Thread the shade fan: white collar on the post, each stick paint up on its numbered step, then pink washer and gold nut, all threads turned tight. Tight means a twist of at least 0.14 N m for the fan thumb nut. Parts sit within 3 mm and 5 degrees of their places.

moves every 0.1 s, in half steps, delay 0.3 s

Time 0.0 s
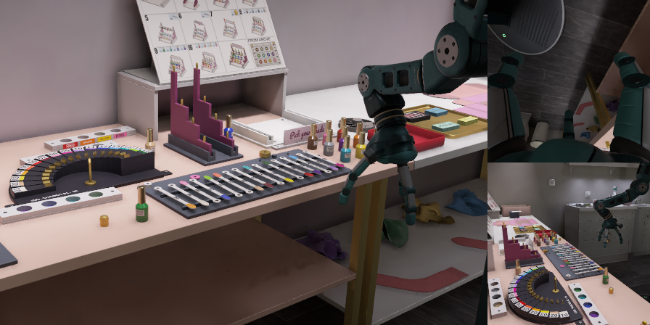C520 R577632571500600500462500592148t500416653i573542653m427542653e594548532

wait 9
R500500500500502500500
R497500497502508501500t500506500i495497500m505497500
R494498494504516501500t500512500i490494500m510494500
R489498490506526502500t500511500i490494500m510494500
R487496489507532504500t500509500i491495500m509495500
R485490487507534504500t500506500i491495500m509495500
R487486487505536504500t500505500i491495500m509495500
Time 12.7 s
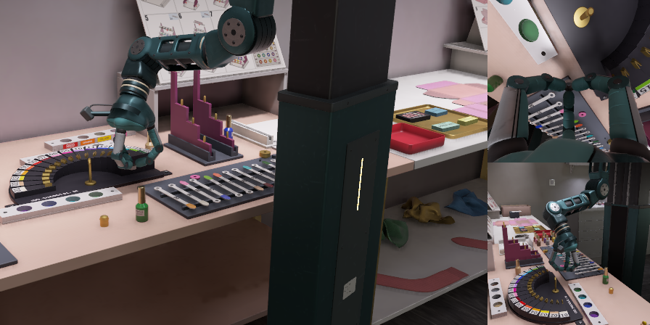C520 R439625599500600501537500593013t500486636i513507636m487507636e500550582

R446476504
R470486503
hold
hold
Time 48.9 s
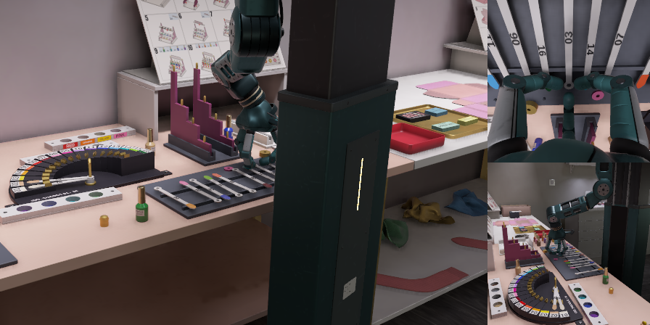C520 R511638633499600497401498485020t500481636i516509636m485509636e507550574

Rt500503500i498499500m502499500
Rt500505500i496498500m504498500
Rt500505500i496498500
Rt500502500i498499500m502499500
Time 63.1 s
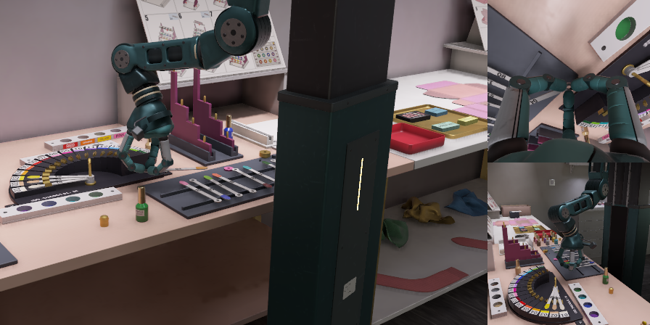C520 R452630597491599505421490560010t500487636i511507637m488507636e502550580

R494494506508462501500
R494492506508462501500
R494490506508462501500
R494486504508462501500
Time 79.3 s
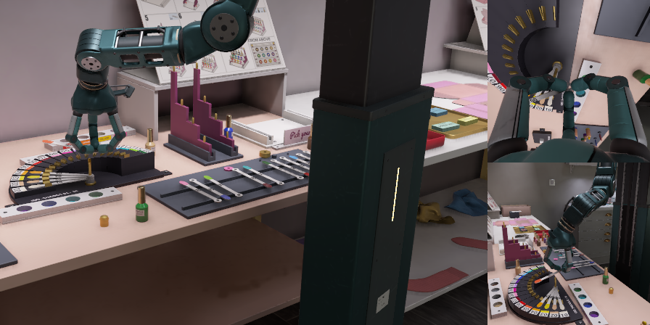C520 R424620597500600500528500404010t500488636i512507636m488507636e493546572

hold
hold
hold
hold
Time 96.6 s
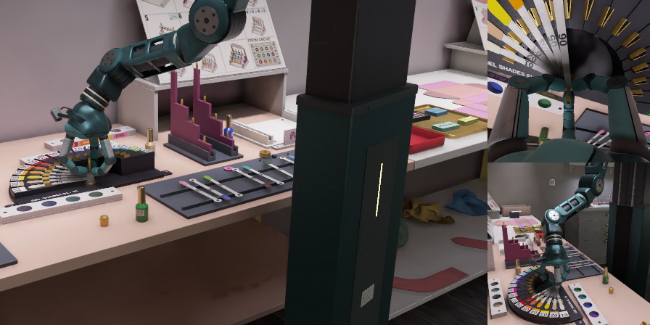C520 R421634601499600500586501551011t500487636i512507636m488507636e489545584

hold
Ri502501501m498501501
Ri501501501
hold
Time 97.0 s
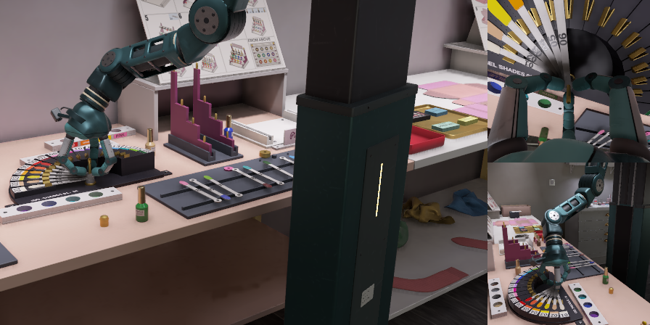C520 R421634601499600500586501551018t500482636i515509636m486508636e489545584

hold
R500480500m499500500
R502460501
R510444503
R523440507500496500500
R556454516501488498500
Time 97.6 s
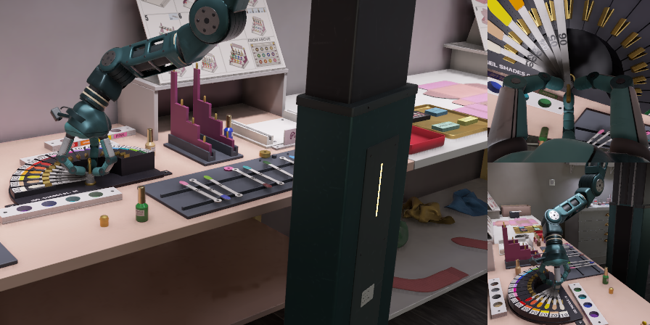C520 R421631601499600500586501551020t500482636i516509637m484509637e491546583

R586478526501480498500
R603500531500476500500
R605512532500474500500
R605518532501474498500
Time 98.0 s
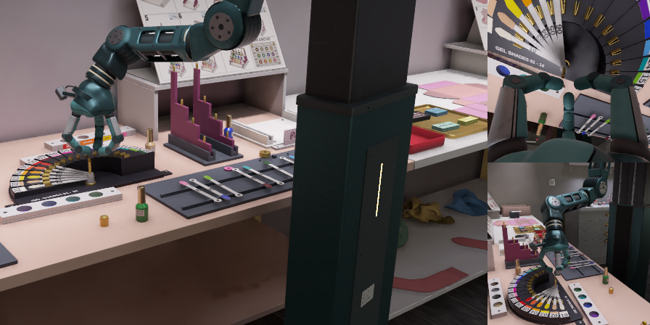C520 R429621603500600500583500556020t500482636i516509637m484509637e501549580

R605520532501474498500
R605520532501474498500
R607522532501474498500
R607522532501474496500
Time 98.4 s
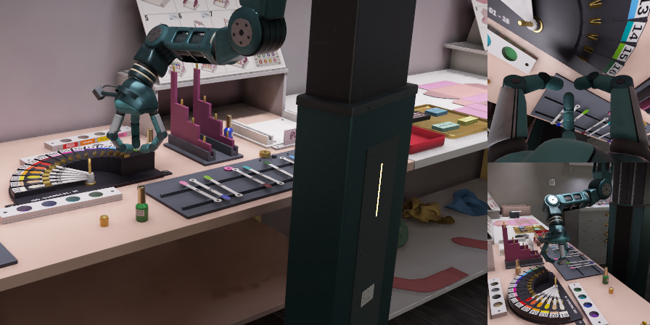C520 R448623609499600500573501568020t500482636i516509637m484509637e509550577

R607522532501474496500
R605522532501474496500
R603522531501474498500
R593520530501476498500
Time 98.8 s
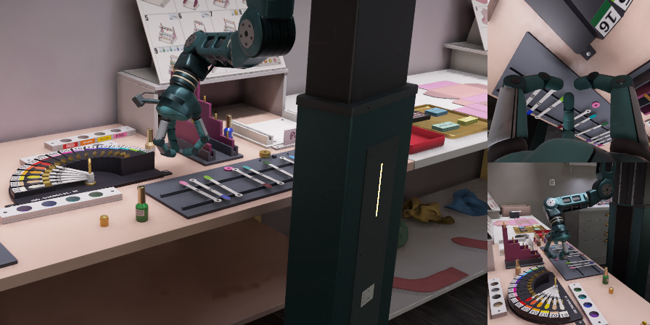C520 R471627615499600500559501581020t500482636i516509637m484509637e513550575

R580516526499480497500
R557512518499486496500
R534508511501492496500
hold
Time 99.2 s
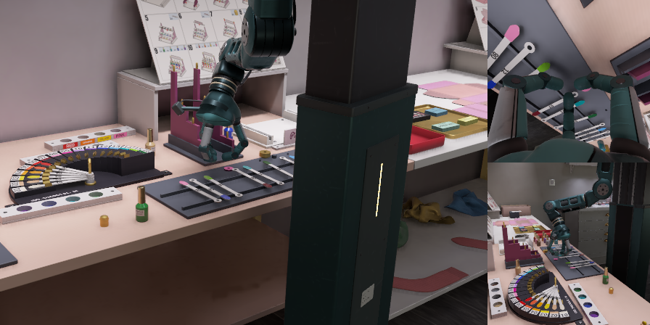C520 R492631621499600500544500590020t500482636i516509637m484509637e513550577

R503500503501498498500
R499500502
hold
hold
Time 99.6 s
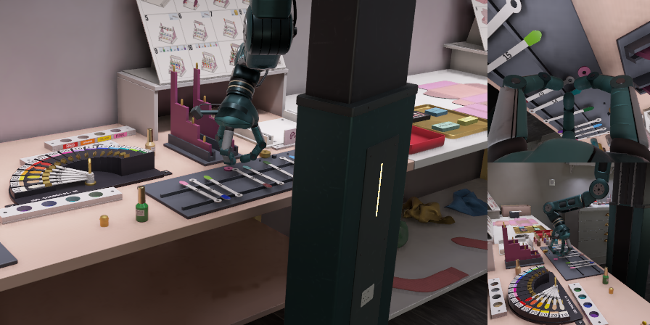C520 R500633624500600500538500593020t500482636i516509637m484509637e513550579

hold
hold
R501510503500504500500
R503522503500506500500
R503524503
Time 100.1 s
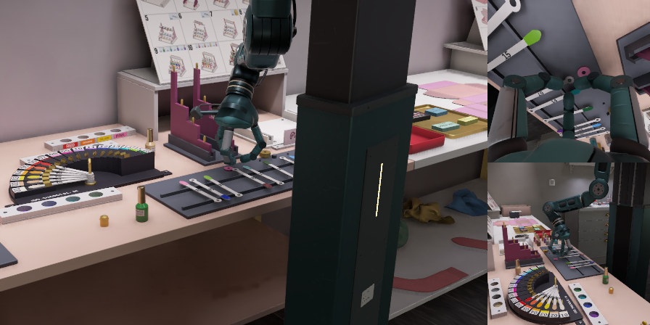C520 R500633624500600500537500593020t500482636i516509637m484509637e513550580

R500518500
R500512500
R500506500
R500502500
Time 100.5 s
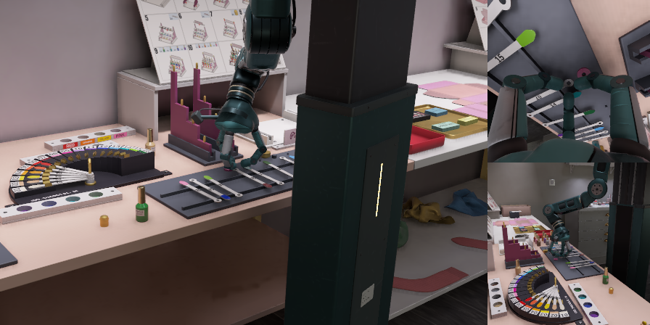C520 R500636624500600500539500592020t500482636i516509637m484509637e513549582

hold
Rt500505501i496497500m504497500
hold
R500502500i495497500m505497500
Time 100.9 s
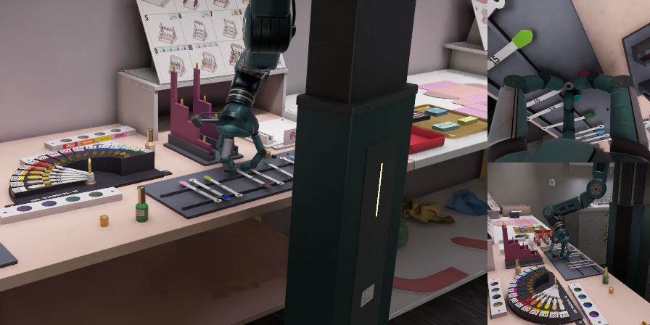C520 R500638624500600500539500592020t500482636i516509637m484509637e513549582

Rt500501499i498499499m502499499
Rt500503498i496497497m504497497
hold
hold
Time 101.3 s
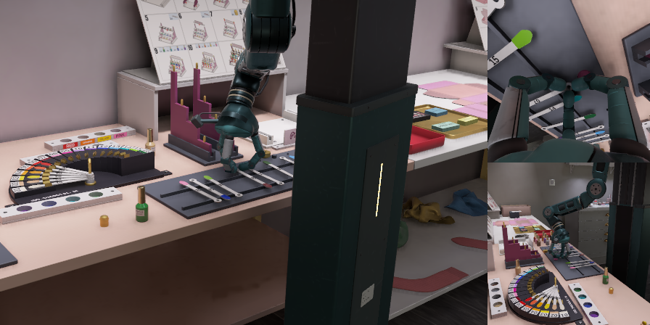C520 R500638624500600500539500592011t500486637i512507637m488507637e513549583

hold
R500494500t500503498
R500488500
R496480499500496500500
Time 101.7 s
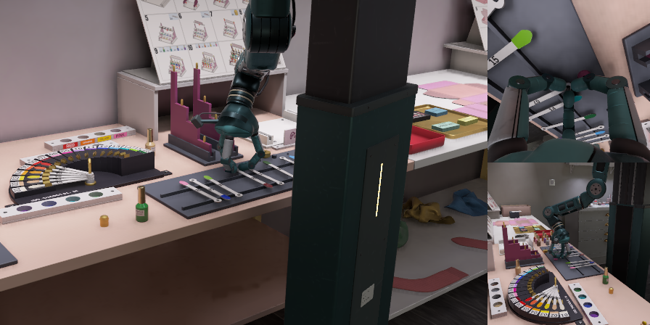C520 R500638624500600500539500592010t500486637i511506636m488507637e513549583

R490476497502490501500
R481480494504476501500
R473488491504466501500
R467492491504460501500
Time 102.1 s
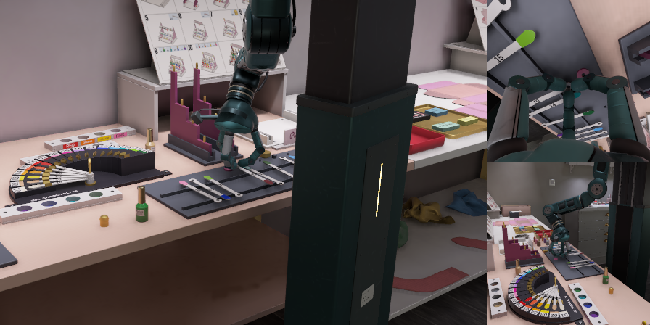C520 R499634624500600501536499593010t500486637i511506636m488507637e513549581

R467494491504460501500
R467496491504460501500
R469498492504460501500
R469498492504460501500
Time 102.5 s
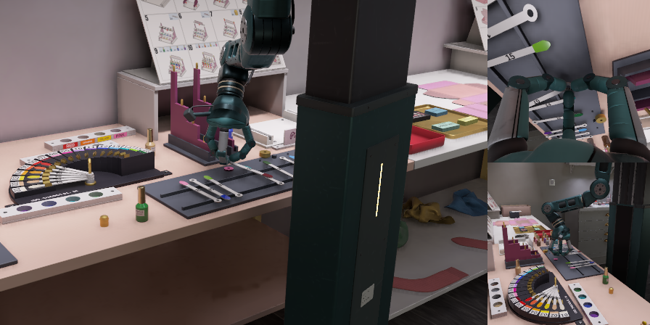C520 R493632623499600504510496599010t500486637i511506636m488507637e512550579

R469498492504460501500
R469498492504460501500
R469498492504460501500
R469498492504462501500
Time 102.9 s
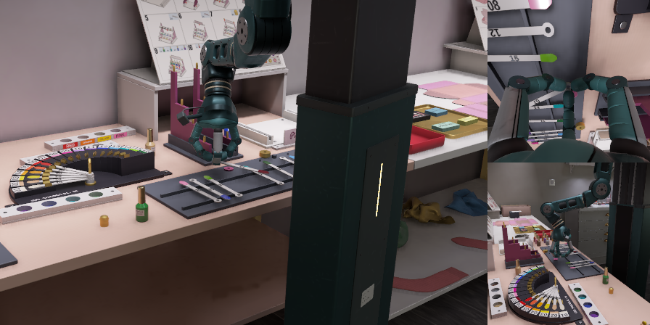C520 R487632621497600506481494598010t500486637i511506636m488507637e511550579

R471498491504460501500
R471498491504460499500
R471496491503460499500
R471496493503460499500
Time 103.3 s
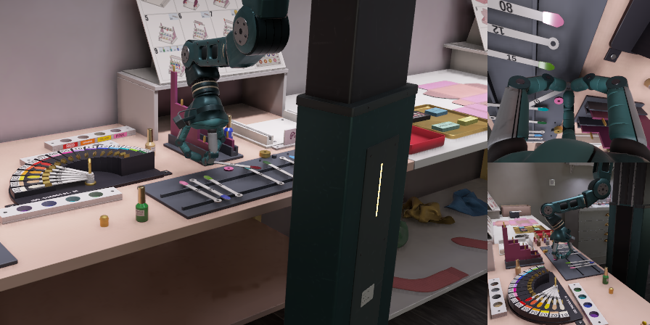C520 R481631620495600507458491590010t500486637i511506636m488507637e510550579

R471496493502460501500
R471494491504460499500
R473492491504462499500
R473490491504460499500
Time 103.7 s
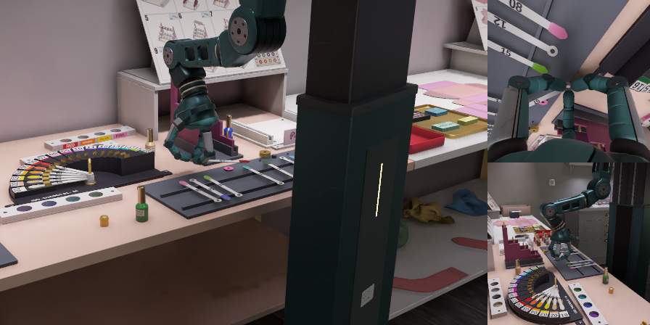C520 R475631618493599508433490574010t500486637i511506636m488507637e508549579

R473490493504460499500
R473488493504460499500
R473488493504462499500
R473486491507462498500i497498498m505497497
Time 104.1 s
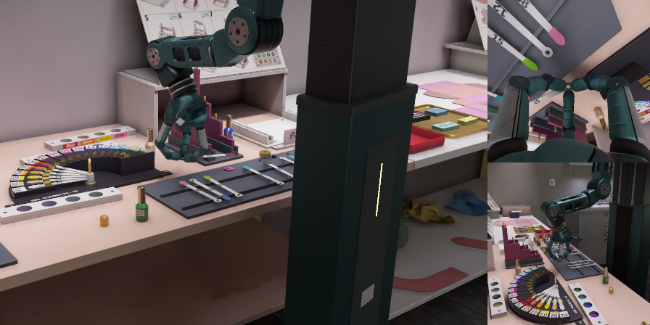C520 R468629616491599509413488548010t500486637i511506636m488507637e506549579

R473484491507460498500
R473484491505460497500
R471484491505460497500
R470482490506460496500m504497497
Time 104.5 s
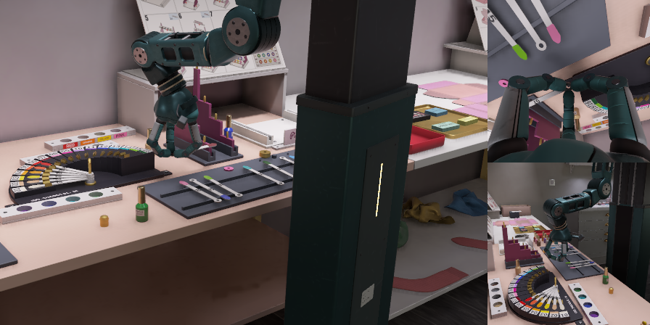C520 R463626615490599510404488525010t500486637i511506636m488507637e505549578

R470482490504460495500i498498499m503497497
R468484490502462494500
R466484487502462494500i498498499
R466484487502460492500t500502498i498498499
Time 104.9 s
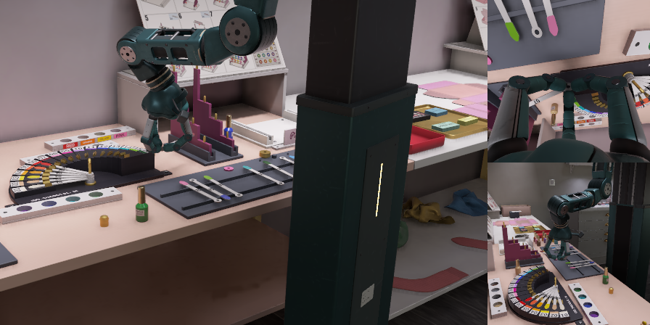C520 R456622612490599510401490492010t500486637i511506636m488507637e503549577

R466486489502460492500
R466490489500460494500
R464492488498460493500
R464494486498460493500
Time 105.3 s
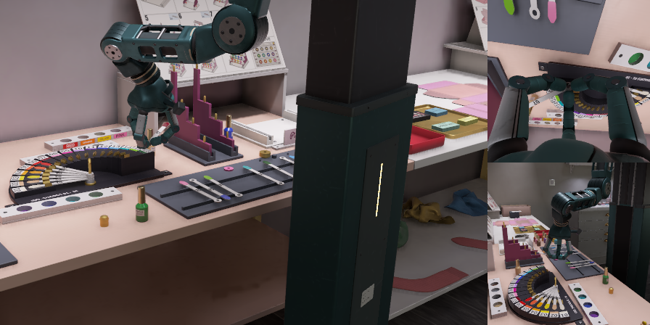C520 R449619610492599509407496464010t500486636i511506637m488507636e499548577

R464496488499462496500
R466500489499462496500
R464502488499460496500
R463500490499460496500
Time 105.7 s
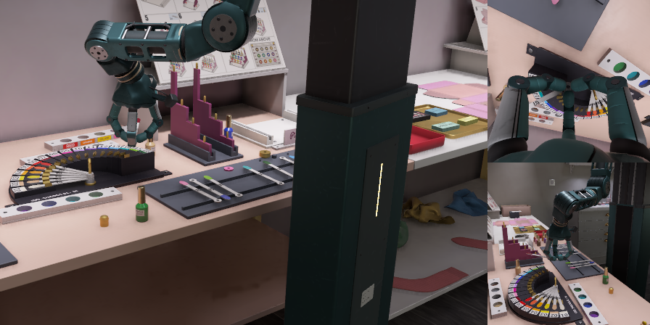C520 R442618607494600506421499439010t500486636i511506637m488507636e494547577

R466500489499460497500
R465500491499460497500
R466500489497460497500
R464498488499460497500
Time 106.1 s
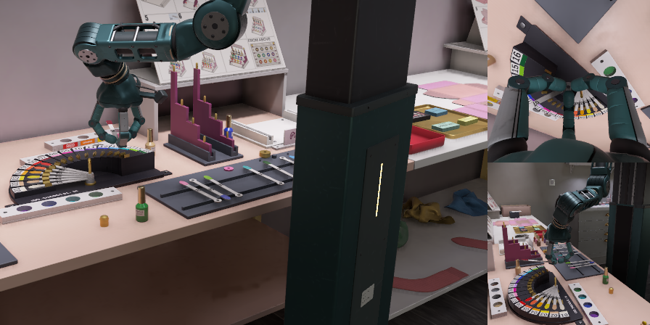C520 R434618605496600504442501419010t500486636i511506637m488507636e490546577

R466500489499460497500
R466506489499462497500
R468510490499464497500
R473510491499470497500
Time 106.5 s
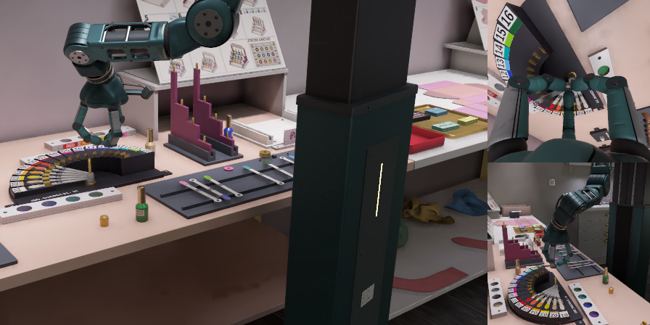C520 R428618603497600502464501407010t500486636i511506637m488507636e487545576

R483508494498478499500
hold
hold
R500500500500500500500
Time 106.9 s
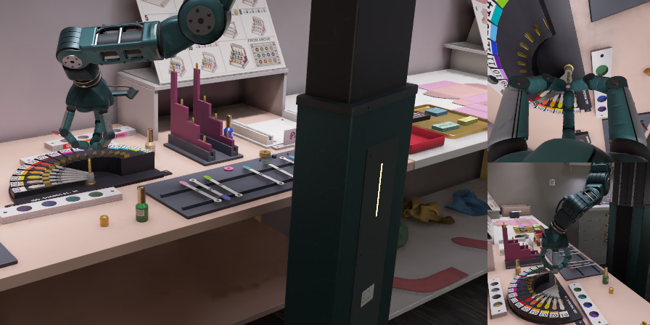C520 R422620601500600500489500401010t500486636i511506637m488507636e483544576

hold
hold
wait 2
R500508500499500497500
R500514500496500494500
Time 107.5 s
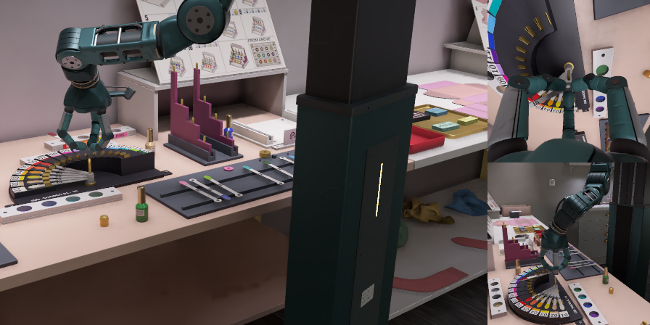C520 R421620601499600500491500400010t500486636i511506637m488507636e483544576

R498518499496500494500
R498518499496500494500
R498518499
R500516500
R500514500
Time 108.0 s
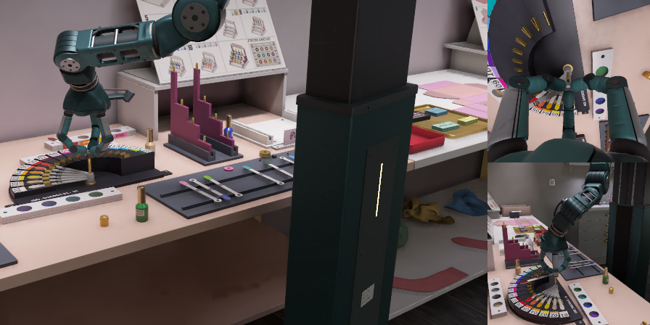C520 R421622601502600498491498400010t500486636i511506637m488507636e480543576

R500514500t500502499i498498497m503497497
R500520500
R500526500
R499528502
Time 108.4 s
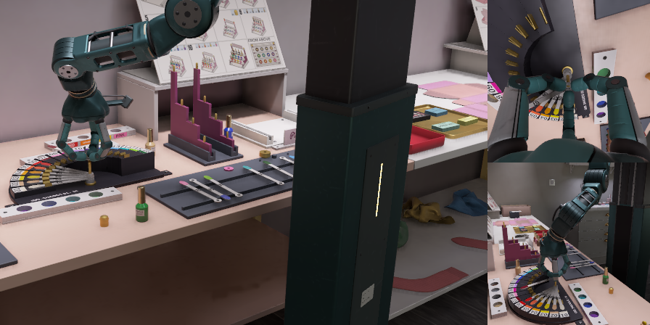C520 R421626600504600497491497400010t500486636i511506637m488507636e477541577

R500528500
R500518500i498498499m503497498
R500508500i499498499m502498498
R500504500t500501500i499499500m501499500
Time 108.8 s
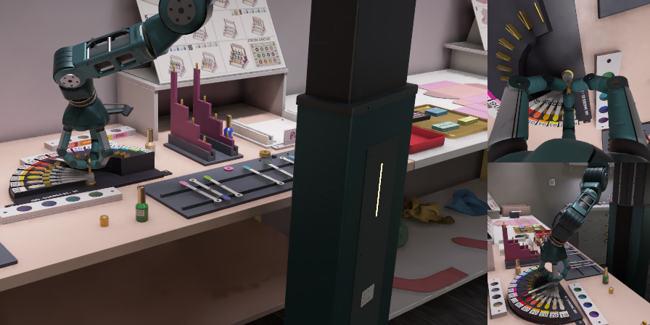C520 R421631600504600497491497400010t500486636i511507636m488507636e474540577

Rt500499500i501500500m499500500
Rt500498500i501501500m499501500
Rt500497500i502501500m498501500
Rt500496500i504502500m496502500
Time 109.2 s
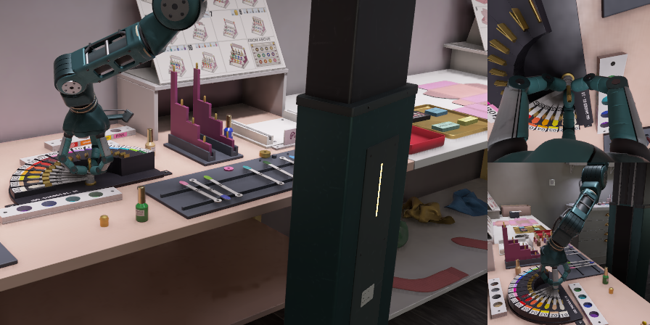C520 R421634601504600497491497400010t500486636i511507636m488507636e472538578

hold
hold
hold
hold
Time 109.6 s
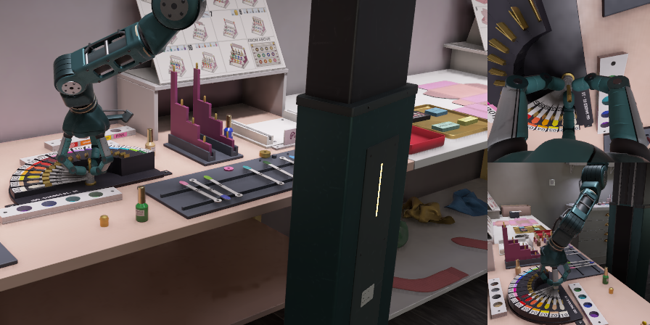C520 R421634600504600497491497400015t500483637i513508636m486508636e471538578

R500482500
R502462501
R507444498500502500500i501500500
R518438495502504501500
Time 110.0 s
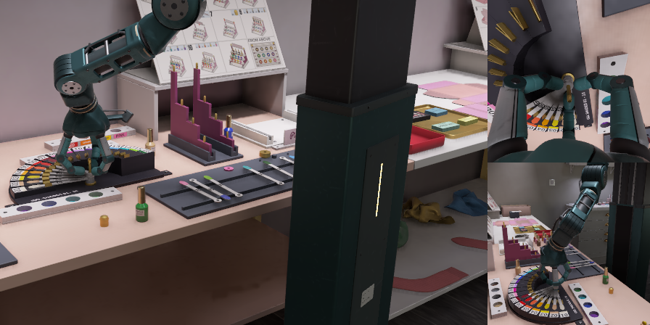C520 R421633600504600497491497400020t500482636i515509636m484509636e471538578

R549454486504506501500
R581478476504508499500
R600500471504510499500
R602514472504512499500
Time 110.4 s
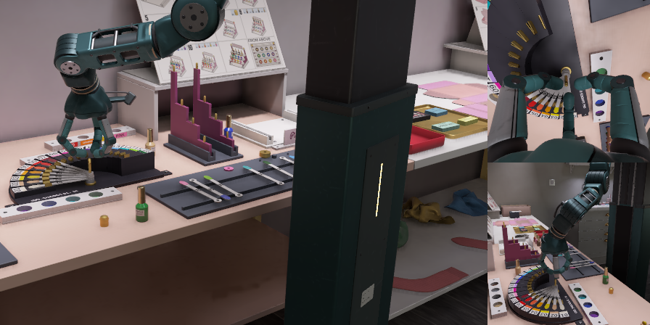C520 R425621599503600498488499401020t500481636i516509636m484509636e485545576

R602522472504512499500
R600526471506512500500
R600528471506510500500
R600528471504510499500
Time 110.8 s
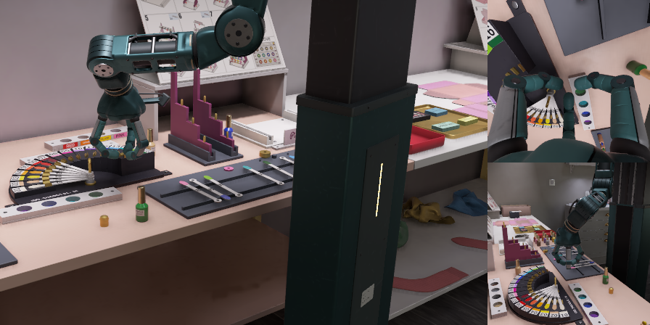C520 R446623593503600502480502402020t500481636i516509636m484509636e505549573

R600526471504510499500
R597526472504512499500
R588524476504510501500
R574520480502508501500
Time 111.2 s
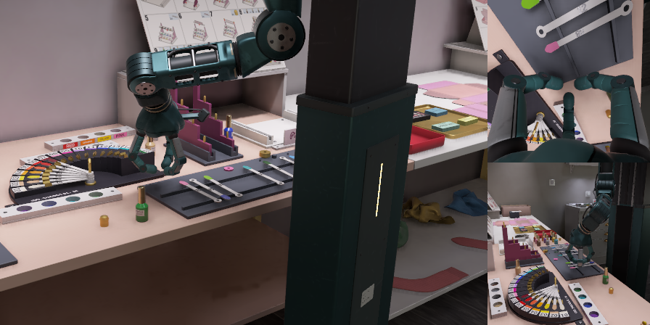C520 R467628587503600506473506404020t500481636i516509636m484509636e522549573

R549514486503506499500
R528508492
R512504495
hold
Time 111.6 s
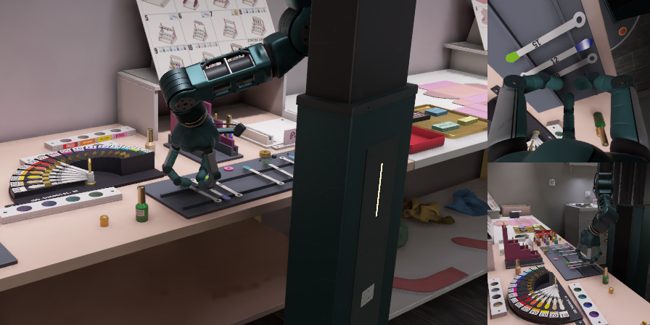C520 R482633583503600509467509406020t500481636i516509636m484509636e532548577

hold
hold
B496500500
B485500500
B474500500
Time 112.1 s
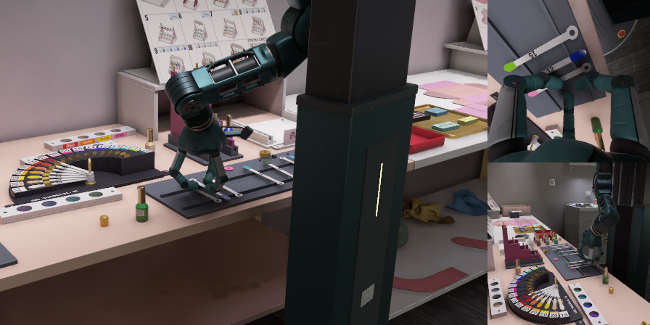C520 R484633583504600509467509406020t500481636i516509636m484509636e533548578

B472500500
B482500500
hold
hold
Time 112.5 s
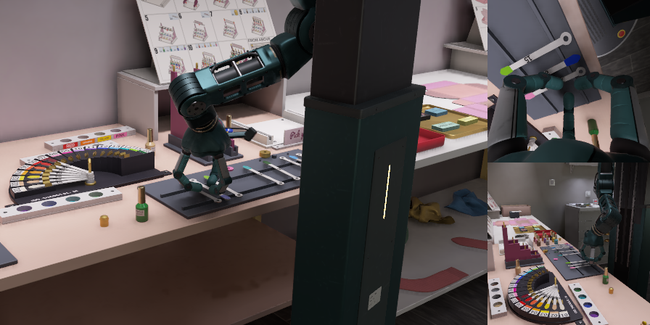C520 R489633579504600508467509406020t500481636i516509636m484509636e539548572

hold
hold
hold
hold
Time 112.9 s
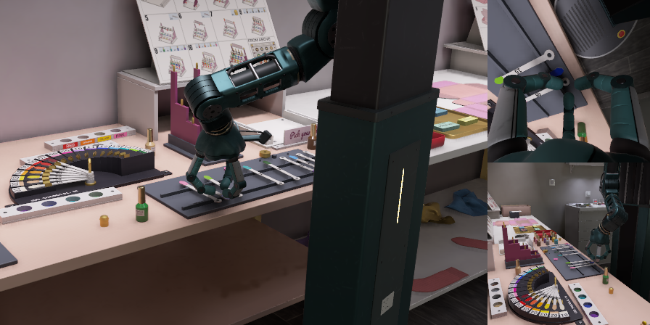C520 R493633576503600509467510406020t500481636i516509636m484509636e541548571

hold
hold
hold
hold
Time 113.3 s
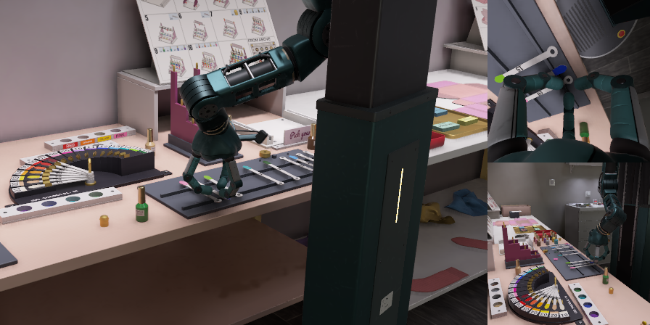C520 R492633576503600509467509406020t500481636i516509636m484509636e540548572

hold
hold
hold
hold
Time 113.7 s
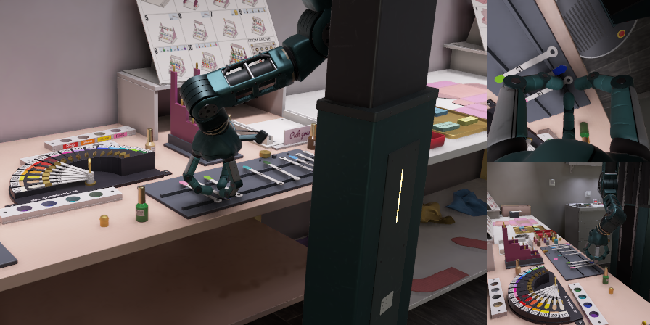C520 R491633577504600508467509406020t500481636i516509636m484509636e540548572

hold
hold
hold
R499510502
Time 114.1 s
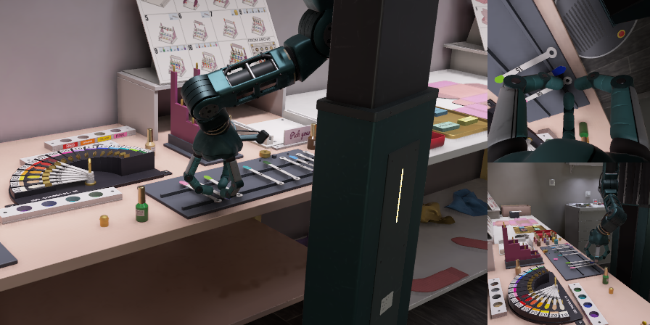C520 R492633576503600509467509406020t500481636i516509636m484509636e540548572

R499520504
R499524504
R499518504
R499512502
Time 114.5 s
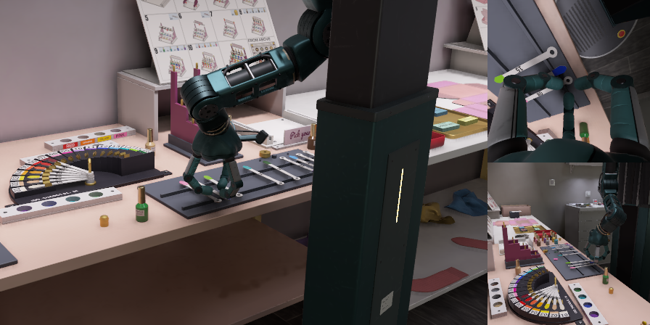C520 R492634577504600509467509406020t500481636i516509636m484509636e539548571

R500506500
hold
hold
Rt500503500i498499500m502499500
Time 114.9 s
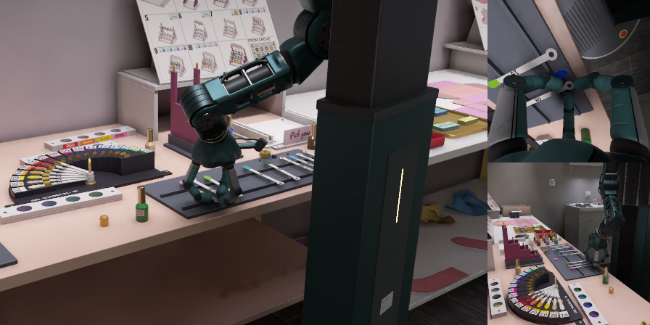C520 R491638577504600509467509406020t500481636i516509636m484509636e538548570

Rt500505500i496498500m504498500
R499502502t500505500
Rt500504500i496498500m504498500
Rt500501499i498499499m501499499
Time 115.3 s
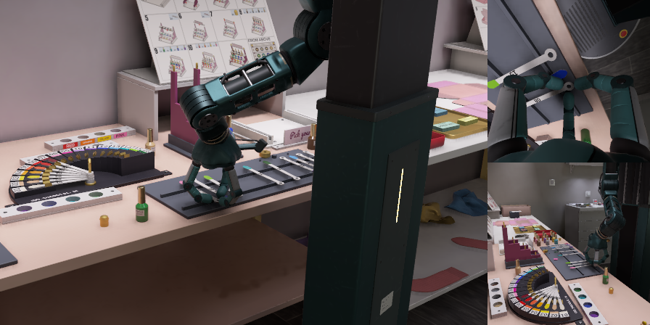C520 R491638577503600509467509406020t500482636i516509636m484509636e538548571

Rt500502498i496498497m504498498
hold
Rt500503498
hold
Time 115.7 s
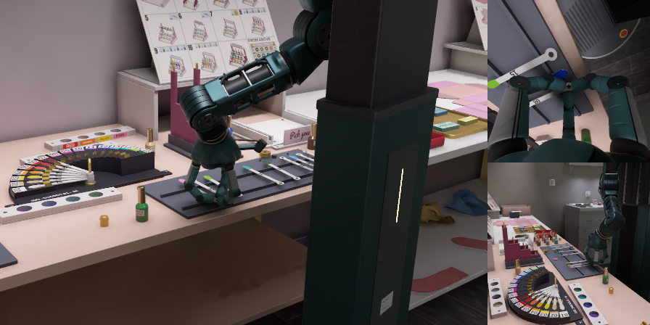C520 R491638577503600509467509406011t500486636i512507636m488507636e538548570

hold
R500496500i497498499
R500490500
R494478500499500502500
R483468501t500502499i499499499m503498499
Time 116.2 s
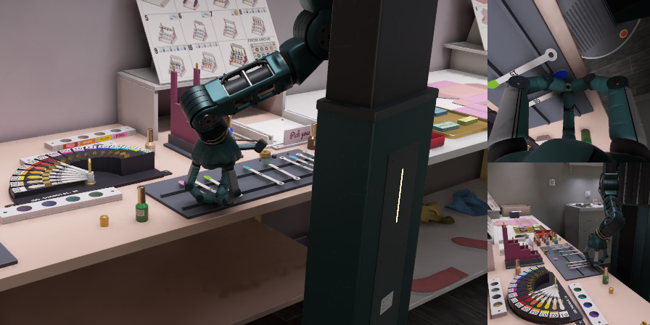C520 R491638577503600509467509406011t500486636i511507635m488507636e538548570

R456462507497498501500
R427462510496496501500m503498498
R408462512497496503500
R403464513497498503500
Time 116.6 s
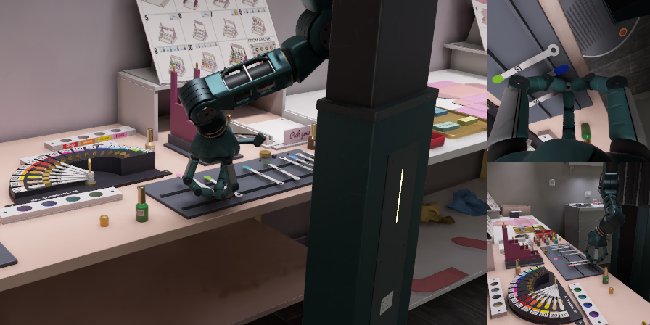C520 R490634577503600508467509406010t500486636i511506636m488507636e539548571

R401466514497498501500
R400468516497496501500
R401472514497496503500
R401476512495496503500m503498497
